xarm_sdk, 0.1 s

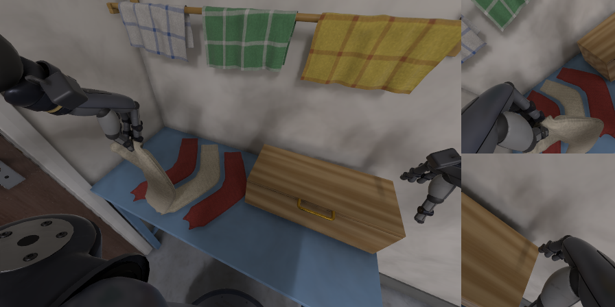R 499 -260 233, 0 0 -100, 100 0 0, 96, tips 15 -12 123, 21 106 124, 4 106 125, -13 107 122, -28 104 102. L 292 340 339, 0 -1 -100, -100 0 0, 0, tips 15 -36 124, 21 -50 126, 5 -48 125, -12 -47 122, -28 -49 109. Base. Head 25 45. Camera 124 34 588, 64 30 -71, 42 -91 0
right.set_servo_cartesian([499.5, -259.5, 232.8, -180.0, 0.0, 90.0])
right.set_gripper_position(850)
right.move_thumb(14.9, -12.0, 123.1)
right.move_index(21.1, 105.6, 124.2)
right.move_middle(3.9, 106.3, 125.3)
right.move_ring(-12.6, 106.7, 121.6)
right.move_little(-28.2, 104.4, 102.2)
left.set_servo_cartesian([292.3, 339.6, 339.1, -179.8, -0.3, -90.0])
left.set_gripper_position(0)
left.move_thumb(14.8, -36.5, 124.3)
left.move_index(21.4, -50.1, 125.6)
left.move_middle(4.5, -47.9, 125.3)
left.move_ring(-12.4, -47.0, 121.9)
left.move_little(-28.0, -49.1, 108.8)
base.move(0.0, 0.0, 0.0)
head.move(24.9, 45.1)

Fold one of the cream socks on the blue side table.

left.move_thumb(19.6, -73.1, 105.7)
left.move_index(18.5, -27.5, 114.4)
left.move_middle(4.7, -38.8, 119.4)
left.move_ring(-12.3, -47.5, 121.9)
left.move_little(-27.9, -49.0, 108.7)
